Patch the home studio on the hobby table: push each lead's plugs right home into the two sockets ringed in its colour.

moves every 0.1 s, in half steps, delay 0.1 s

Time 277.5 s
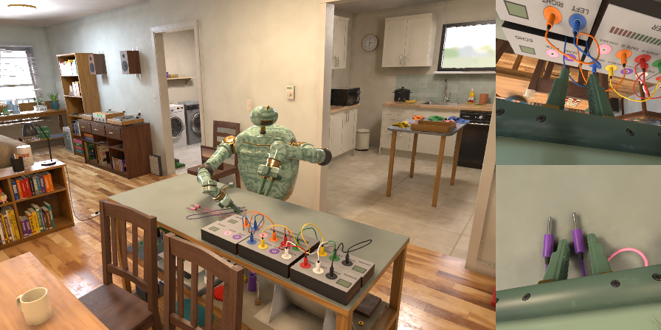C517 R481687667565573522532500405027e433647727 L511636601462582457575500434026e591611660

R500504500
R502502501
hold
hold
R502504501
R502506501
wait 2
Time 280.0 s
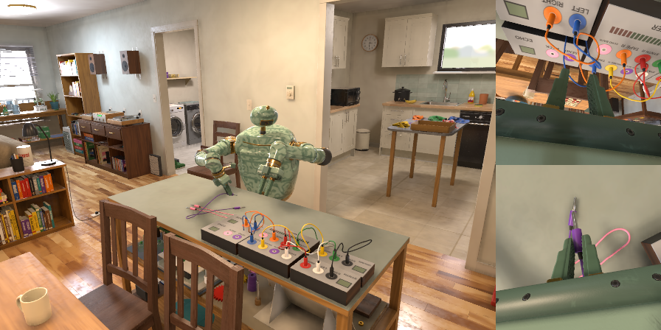C517 R468660669530592523552505414012e430624724 L511636601462582457575500434026e591611660

R445422505489478531500
R445424505492478531500
R446424503492480531500e509420515
R446424503489480531500e510414518
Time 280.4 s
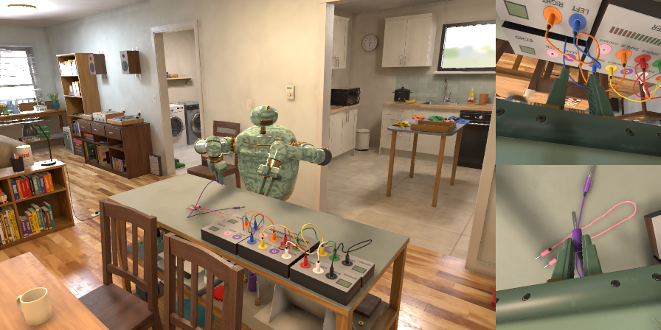C517 R455643669505598519563512423012e430608725 L511636601462582457575500434026e591611660

R447422504489480531500e510420525
R448424502490480530500e514432523
R450424501490480530500e514440523
R453424498489480531500e514446523
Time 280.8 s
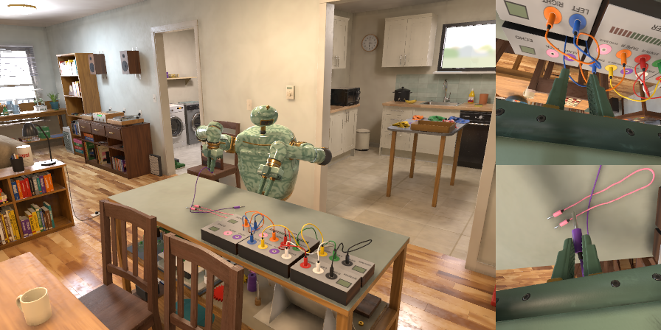C517 R444626670480597511570522432012e432591730 L511636601462582457575500434026e591611660

R457420501489480531500e514448523
R461420501489480531500e511456524
R462420499489480531500e511460524
R466420497489480531500e512462522
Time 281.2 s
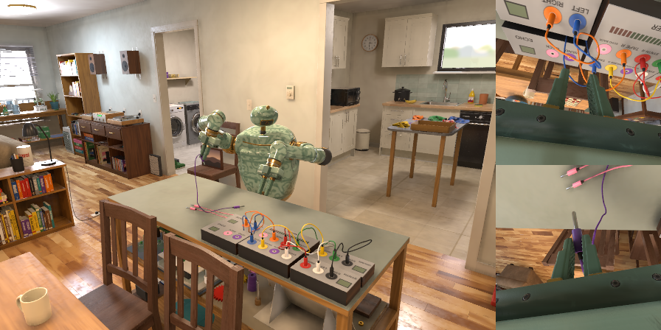C517 R434609669457590499573534441012e435580735 L511636601462582457575500434026e591611660

R473420497489480531500e507472519
R481418497489480531500
R485418497489480531500
R491416496489480531500
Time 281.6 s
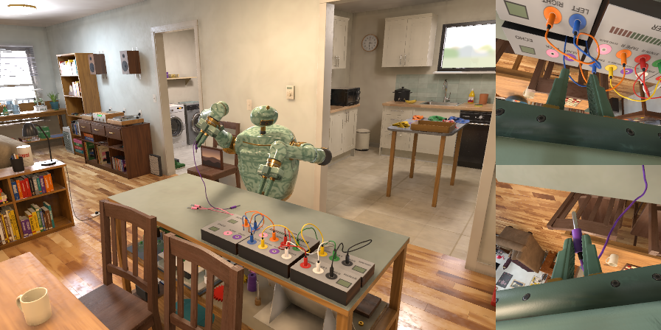C517 R429592669439578485572546449012e436574740 L511636601462582457575500434026e591611660

R493414496489480531500
R495410497489480531500
R496408495489480531500
R496406495489480531500e497504501
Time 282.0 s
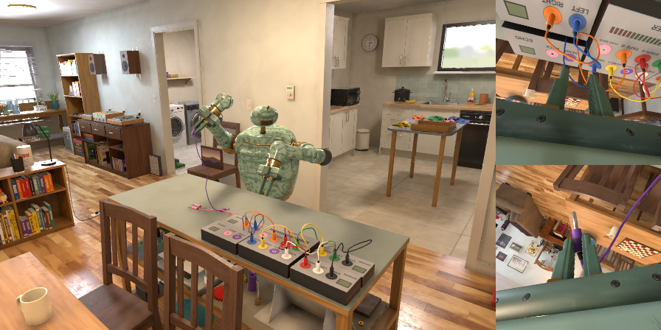C517 R427573668427561470567559456012e438570742 L511636601462582457575500434026e591611660

R498404496489478531500e497504498
R498402496489480531500e502498501
R499398494488480530500
R500400496489482528500
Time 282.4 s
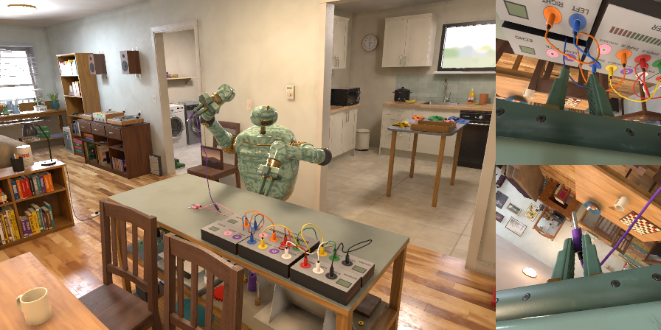C517 R427552667421541455559571461012e438570742 L511636601462582457575500434026e591611660

R499408497490484527500
R501422498491486521500
R501432498494488517500
R501444498494490513500
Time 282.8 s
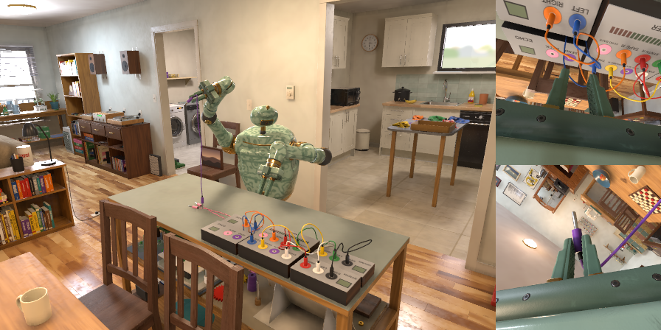C517 R427533666421525444550578463012e441567744 L511636601462582457575500434026e591611660

R501458498495494511500
R501472498497496508500
R503482499498496503500
hold
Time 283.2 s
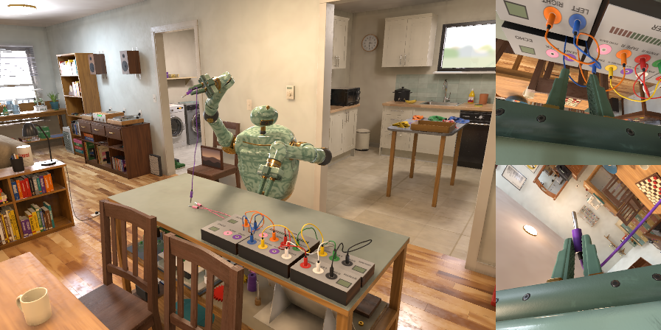C517 R427525665422518440546581464012e444565744 L511636601462582457575500434026e591611660

hold
hold
hold
hold
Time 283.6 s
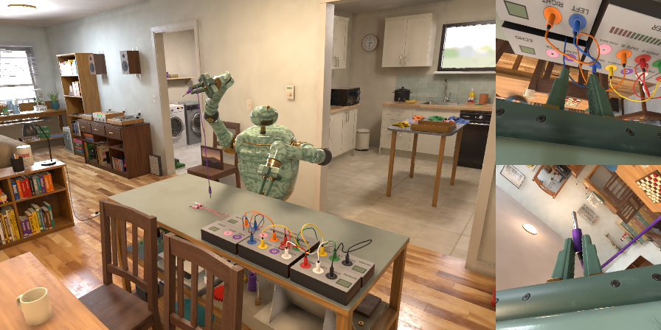C517 R427525665422517439547581464012e444565745 L511636601462582457575500434026e591611660

hold
hold
R501498503
hold
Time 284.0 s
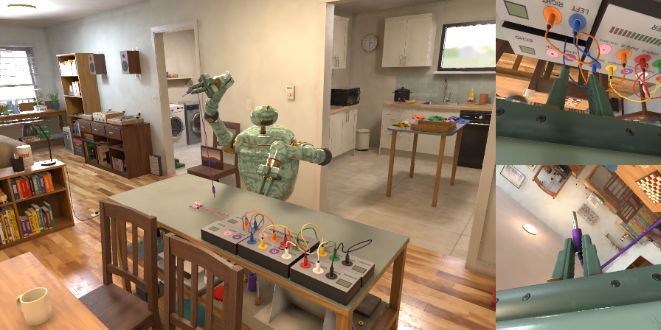C517 R427525665422518439547581464012e444565745 L511636601462582457575500434026e591611660

hold
hold
hold
hold
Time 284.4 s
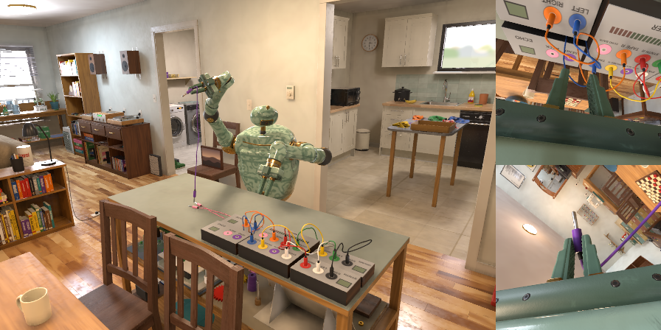C517 R427525665422518439547581464012e444565745 L511636601462582457575500434026e591611660

hold
hold
hold
R501506503 L491500521500502500540
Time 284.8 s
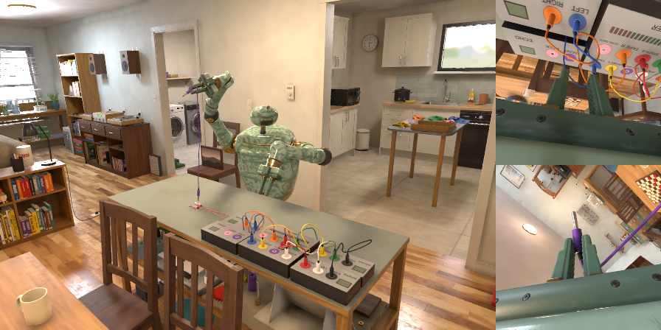C517 R427525665422518439547581464012e444565745 L511636601462582457575500434026e591611660

R501516503 L480504542500502500540
R498530503 L468506565500502500540
R498542503 L458508580500504500531
R501548503 L455508588
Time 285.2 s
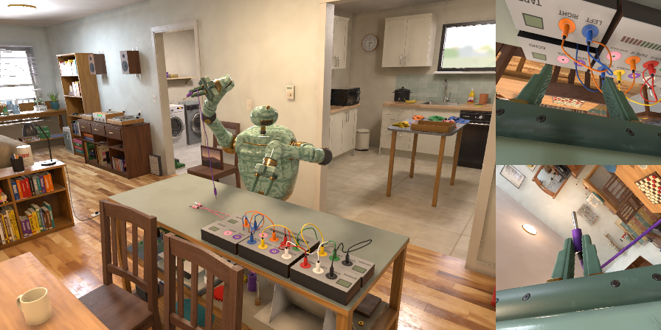C517 R427530665422517439546581463012e440567745 L505638611462582458574500433086e591611660

R501550503 L454508589500502500500
R501552503 L456510590500504500500
R499552502 L454510589
R500550500 L455510588502502501500
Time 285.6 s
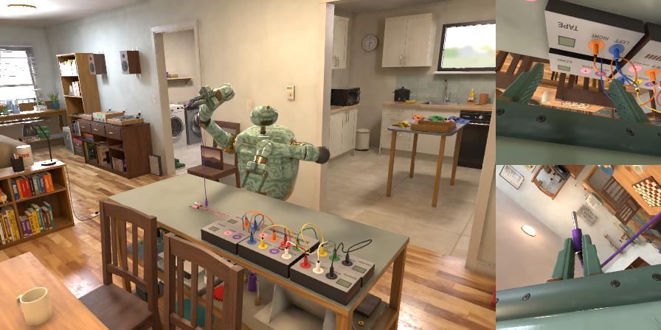C517 R427541665422517439546581463012e432572745 L496640630461582458573499431093e588609660

R502546501 L455510588502504501500
R501540503 L457508589
R501532503 L457508589500502500500
R501522503 L455510588500502500500
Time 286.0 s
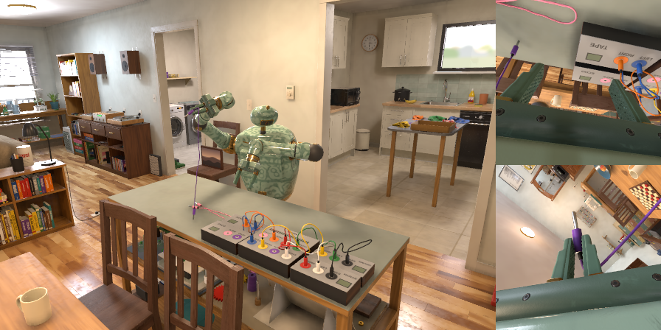C517 R427551665422517439546581464012e426576745 L486642649460582459571500430093e580606660

R502512501 L455510588500504500500
L457510589
R501500503 L455508588500504500500
R501500503 L456508586
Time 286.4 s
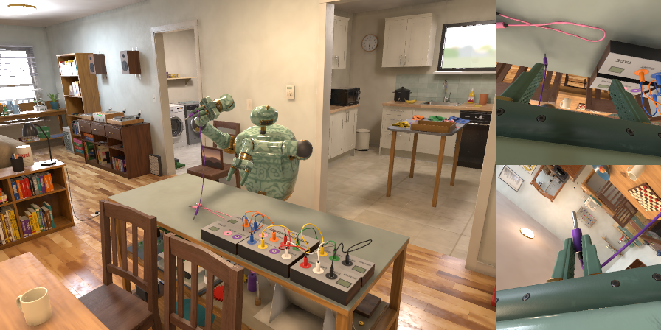C517 R427554665422517439546581464012e425577745 L476645668459582459570500429093e566601662

L458508583502504501500
L468506565
L479504544500504500500
L491502521
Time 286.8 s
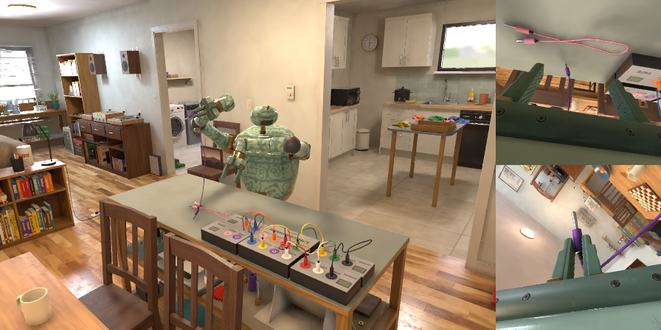C517 R427554665422517439547581464012e425577745 L468647684458582461569500427093e552597666

hold
hold
hold
hold
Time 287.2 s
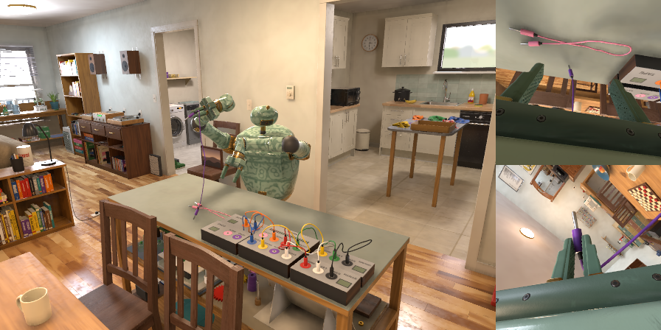C517 R427554665422517439547581464012e425577745 L467647686458582461568500427093e550596667

hold
hold
hold
hold
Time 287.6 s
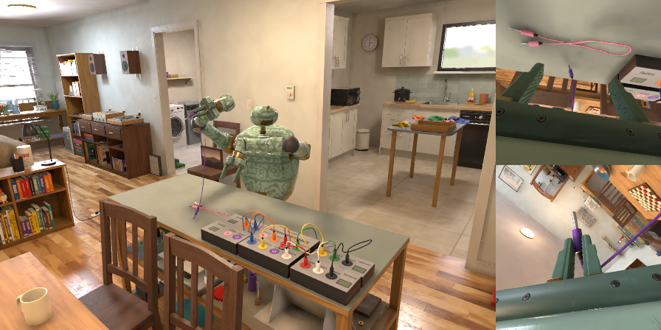C517 R427554665422517439547581464012e425577745 L467647686458582461568500426093e550596667

hold
L487506491501500510460
L473518480500500519460
L459532464499500523466
